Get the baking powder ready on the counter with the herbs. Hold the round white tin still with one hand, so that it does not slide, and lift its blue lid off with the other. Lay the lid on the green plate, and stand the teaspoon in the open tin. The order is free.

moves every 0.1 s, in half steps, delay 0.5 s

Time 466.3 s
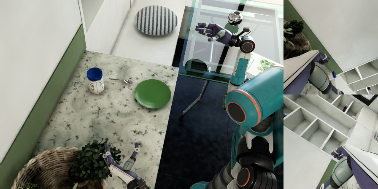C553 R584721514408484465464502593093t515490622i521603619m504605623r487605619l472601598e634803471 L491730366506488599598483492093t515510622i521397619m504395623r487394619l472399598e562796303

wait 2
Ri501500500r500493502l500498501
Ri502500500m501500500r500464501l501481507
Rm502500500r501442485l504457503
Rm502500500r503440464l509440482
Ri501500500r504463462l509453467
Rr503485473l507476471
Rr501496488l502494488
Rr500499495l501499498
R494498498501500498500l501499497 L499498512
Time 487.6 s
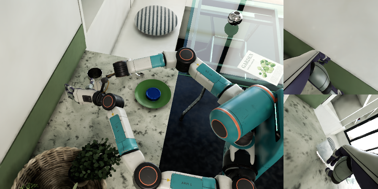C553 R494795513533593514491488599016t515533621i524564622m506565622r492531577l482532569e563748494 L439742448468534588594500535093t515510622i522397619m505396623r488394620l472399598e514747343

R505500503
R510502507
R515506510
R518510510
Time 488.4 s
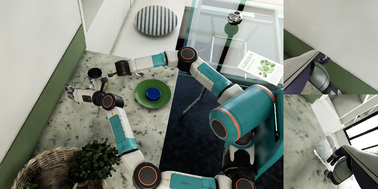C553 R497797516533593514493488599022t515529622i524566623m506566623r492531578l482533570e565748495 L439743448468534588594500534093t515510622i522397619m505396623r488394620l472399598e514747343

R501502498500502500500
R502502501
R503502502
Rt501502500m500498500
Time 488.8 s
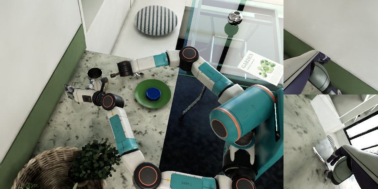C553 R499800517533593514492488599022t515529622i524566623m506566623r492531578l482533570e567749497 L439742447468534588594500535093t515510622i522397619m505396623r488394620l472399598e514747343

Rt501505500i500497500m500495500
R502502501m500495500
Rt501505500i500496500m500495500
Rt501504500i500496500m500495500
Rt501504500i500496500m500495500
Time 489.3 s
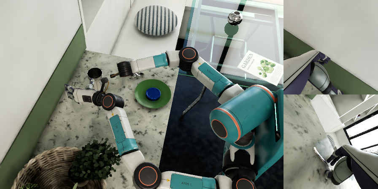C553 R499800517533593513493488599021t514530622i524566623m506566623r492531578l482533570e567750497 L439742447468534588594500535093t515510622i522397619m505396623r488394620l472399598e514747343

Rt501504500i500496499m500495500
Rt501504500i500495499m500495500
Rt501504500m500495500
Rt501500500i499500500m500499500
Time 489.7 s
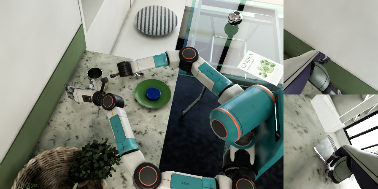C553 R499800517533593513493488599013t514534622i524563623m506561623r492531578l482533570e567750497 L439742447468534588594500535093t515510622i522397619m505396623r488394620l472399598e514747343

Rt501503499i499499500m500498499
Rt502508496i499497499m499496497r500500497l501499498
Rt502509497m499495497r500499496l501499496
R500498500r500499496l502499496
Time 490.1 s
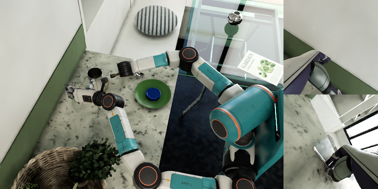C553 R499800517533593513493488599004t514537622i524558622m506555623r492531578l482533570e567750497 L439742447468534588594500535093t515510622i522397619m505396623r488394620l472399598e514747343

R501492503t501505499m500497499r500499496l502499496
R502484501r500499496l501499496
R501474498r500499496
R499464497i500498500r500499496l500500499
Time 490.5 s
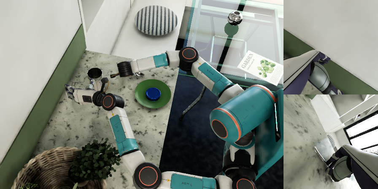C553 R499800517533593513493488599002t515538622i523557622m506554623r492531577l482532570e567750497 L439742447467534588594500535093t515510622i522397619m505396623r488394620l472399598e514747343

R499456497e499464494
R501450498e502456494
R503450499e502458494
R502460501e502466494 Le500496500
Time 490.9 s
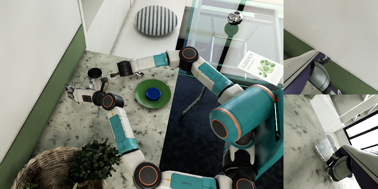C553 R499799517533593513493488599002t515538622i524557621m506554623r492530573l483531564e567749497 L439742448468534588594500535093t515510622i522397619m505396623r488394620l472399598e514747344

R500472500e502476494
R500488500
hold
hold
